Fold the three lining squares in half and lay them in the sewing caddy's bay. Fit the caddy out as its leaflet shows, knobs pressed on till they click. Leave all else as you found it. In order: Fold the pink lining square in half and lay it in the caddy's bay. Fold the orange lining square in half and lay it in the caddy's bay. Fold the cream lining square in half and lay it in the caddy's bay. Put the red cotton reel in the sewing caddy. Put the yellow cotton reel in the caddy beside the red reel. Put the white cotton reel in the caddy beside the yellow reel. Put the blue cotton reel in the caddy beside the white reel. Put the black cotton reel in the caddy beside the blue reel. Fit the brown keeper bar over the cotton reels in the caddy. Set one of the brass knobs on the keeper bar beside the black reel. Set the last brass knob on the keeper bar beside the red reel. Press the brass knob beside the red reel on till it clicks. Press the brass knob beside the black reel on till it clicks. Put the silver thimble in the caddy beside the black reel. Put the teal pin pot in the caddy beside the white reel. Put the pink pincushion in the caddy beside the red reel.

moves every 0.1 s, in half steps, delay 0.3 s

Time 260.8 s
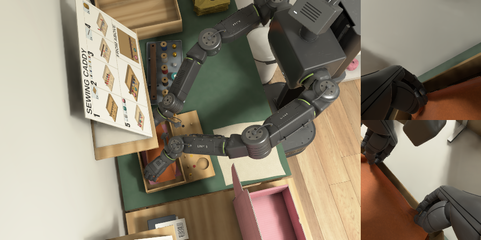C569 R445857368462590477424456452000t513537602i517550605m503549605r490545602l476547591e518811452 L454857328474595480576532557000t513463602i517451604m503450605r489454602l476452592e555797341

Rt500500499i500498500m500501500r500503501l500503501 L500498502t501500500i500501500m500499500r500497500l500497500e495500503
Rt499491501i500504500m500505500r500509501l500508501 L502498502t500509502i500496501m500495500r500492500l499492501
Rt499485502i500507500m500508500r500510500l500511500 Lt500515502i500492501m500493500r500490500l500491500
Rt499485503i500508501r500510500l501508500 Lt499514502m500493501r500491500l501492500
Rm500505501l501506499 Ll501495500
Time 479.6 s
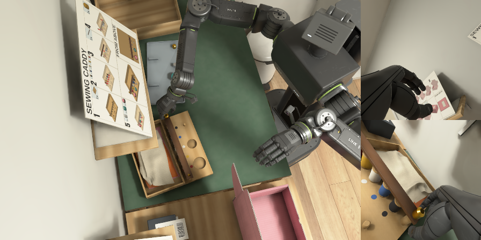C569 R471844387498600498420497440021t513517604i513563605m505537562r491534555l482533550e506786475 L545743314429554456546584529026t513480604i518441605m504441605r489440602l477439592e647767303

R508486583502528500500t500501500i500498500
R511494608500528500500t501506499i501493499m500500498r500500498l500500499
R515498626500528500500t500503500i500498500m500500501r501500500l500500501
R518498634500528500500t500503500i500497500m501500500l500500501
R518500634500526498500t499498501i499502501m500500501r500500501l500500501
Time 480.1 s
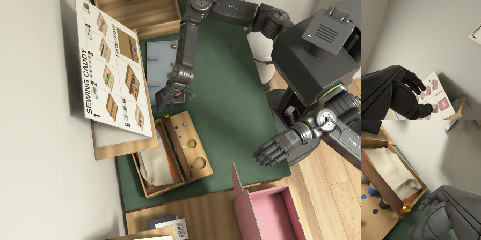C569 R471838397500600500412500452020t513516604i513562605m505537562r491534555l482533550e509783484 L545743314429554456546584529026t513480604i518441605m504441605r489440602l477439592e647767303

R515502628502524498500t500499500
R512504623502520498500t500499500i500501500
R513508619502518498500
R513512619500516500500
R513516619500516500500
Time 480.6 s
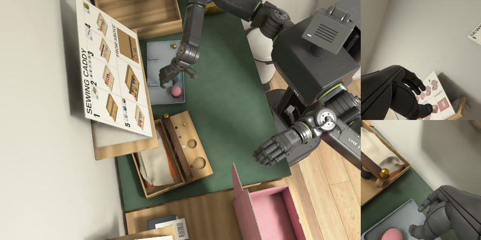C569 R474838423500600500405499470017t513518604i513560606m505537562r492534555l482533550e518787506 L545743314429554456546584529026t513480604i518441605m504441605r489440602l477439592e647767303

R511520617500514500500
R510524614502514498500
R508528614502514498500
R506530611502516500500
R506532609500516500500
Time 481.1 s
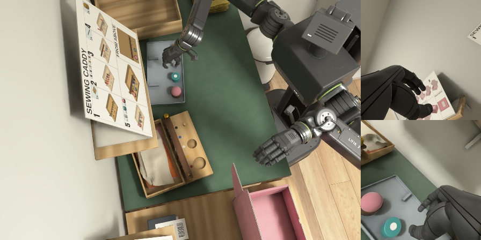C569 R476841448500600499402500481017t513518604i513560605m505537562r492534555l482533550e532796523 L545743314429554456546584529026t513480604i518441605m504441605r489440602l477439592e647767303

R505534607500516500500e576540540
R501538596500512500500
R499542584502508500500
R499540565
R500534549502504500500
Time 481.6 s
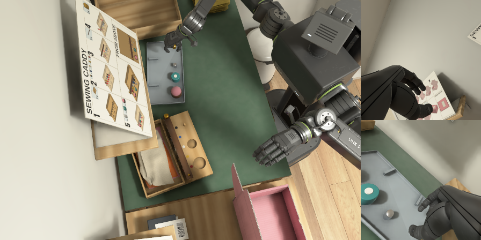C569 R477848471500600500400500491017t513518604i513560605m505537562r492534555l482533550e549803534 L545743314429554456546584529026t513480604i518441605m504441605r489440602l477439592e647768303

R500522531
hold
R501502504500500500500
hold
hold
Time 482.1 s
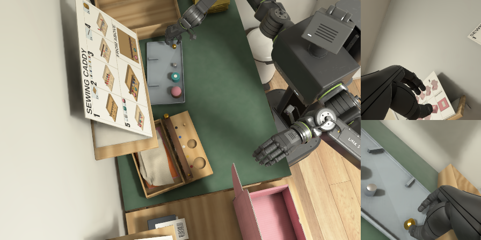C569 R477855482500600500400500495017t513518604i513560605m505537562r492534555l482533550e555806536 L545743314429554456546584529026t513480604i518441605m504441605r489440602l477439592e647767303

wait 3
R502498498
hold
R502498498
hold
hold
Ri500499500
R502502500t500505500i500495499m500500499r500500499l500500499
R502504500t500499500i499500500m500500501r500501500l501500500
R502508500t500504499i500496499m500500499r500500499l500500499
R504512501t500499500i500502500m500500501r500500501l500500501
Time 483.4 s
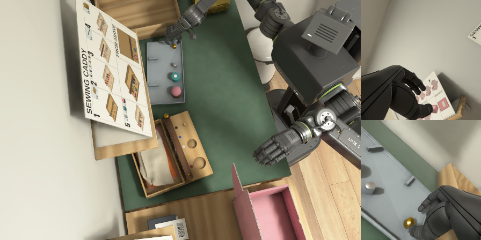C569 R477855482500600500400500495017t513518604i513560605m505537562r492534555l482533550e555806536 L545743314429554456546584529026t513480604i518441605m504441605r489440602l477439592e647767303

R504514501
R504514501
R504512501
R502512500l500500499
R502512500
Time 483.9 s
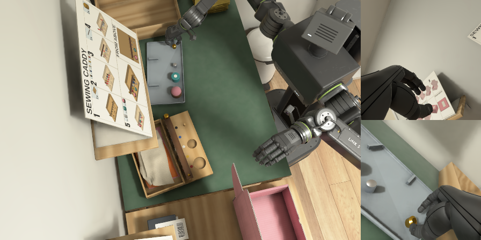C569 R477857482500600500400500495015t513520604i513559605m505536563r492534556l482533551e555806536 L545743314429554456546584529026t513480604i518441605m504441605r489440602l477439592e647767303

R502512502
R504510503
hold
R502502500
hold
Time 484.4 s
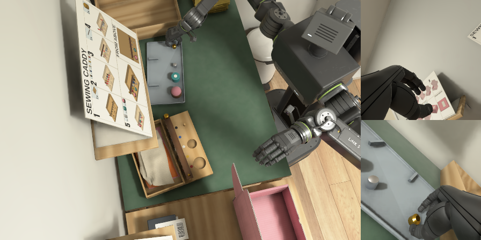C569 R477860482500600500400500495015t513520604i513559605m505537563r492534556l482533550e555806536 L545743314429554456546584529026t513480604i518441605m504441605r489440602l477439592e647767303

hold
Rt500503500i500498500
Rt500504500i500497500
hold
Rt500503500i500497500
Rt500503500i500497500
